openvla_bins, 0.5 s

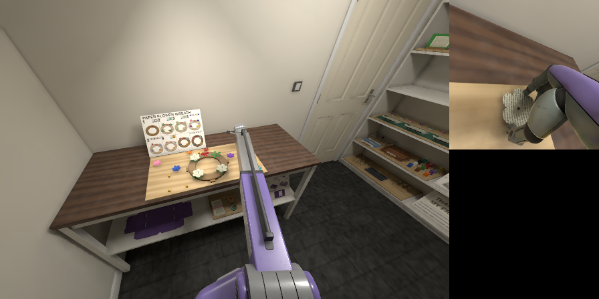R 127 -44 1179, 0 78 63, 37 -58 72, 33, tips 15 11 122, 16 81 123, 7 37 87, -9 32 78, -18 33 70. Base. Camera 735, 0 -78 -62

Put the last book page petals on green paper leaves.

128 128 128 128 128 128 76 128 129 128 128 126 128 128 127 126 128 127 126 129 127 127 128 128 128
